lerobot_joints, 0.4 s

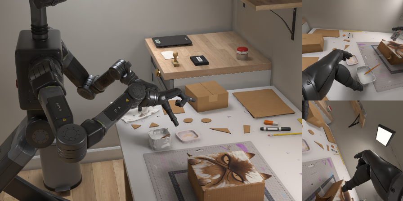R joints 29 68 -28 126 25 -43 22, 518 -293 228, 65 -16 -74, 69 54 49, 72, tips 15 -12 123, 15 106 124, 7 43 75, -10 40 66, -22 39 60. L joints 32 16 -45 121 16 -75 81, 441 -54 145, 8 -69 -72, -99 -12 0, 96, tips 15 12 123, 21 -106 124, 4 -106 126, -13 -106 122, -28 -104 102. Torso joints 269. Camera 135 -1886 1031, 15 90 -42, 98 -18 -3
{"right_j1.pos": 28.6, "right_j2.pos": 68.4, "right_j3.pos": -27.5, "right_j4.pos": 126.4, "right_j5.pos": 24.6, "right_j6.pos": -42.9, "right_j7.pos": 22.2, "right_grip.pos": 75, "right_thumb_x.pos": 14.9, "right_thumb_y.pos": -12.4, "right_thumb_z.pos": 122.9, "right_index_x.pos": 14.9, "right_index_y.pos": 105.9, "right_index_z.pos": 123.6, "right_middle_x.pos": 6.5, "right_middle_y.pos": 43.3, "right_middle_z.pos": 74.5, "right_ring_x.pos": -9.9, "right_ring_y.pos": 40.5, "right_ring_z.pos": 65.8, "right_little_x.pos": -21.6, "right_little_y.pos": 39.0, "right_little_z.pos": 59.6, "left_j1.pos": 31.8, "left_j2.pos": 16.3, "left_j3.pos": -45.0, "left_j4.pos": 121.4, "left_j5.pos": 16.2, "left_j6.pos": -74.7, "left_j7.pos": 80.6, "left_grip.pos": 100, "left_thumb_x.pos": 15.0, "left_thumb_y.pos": 11.8, "left_thumb_z.pos": 122.8, "left_index_x.pos": 21.2, "left_index_y.pos": -106.0, "left_index_z.pos": 124.1, "left_middle_x.pos": 4.2, "left_middle_y.pos": -106.4, "left_middle_z.pos": 125.7, "left_ring_x.pos": -12.8, "left_ring_y.pos": -106.4, "left_ring_z.pos": 121.5, "left_little_x.pos": -27.9, "left_little_y.pos": -104.5, "left_little_z.pos": 102.1, "t1.pos": 269.4}

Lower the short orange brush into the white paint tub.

{"done": true}
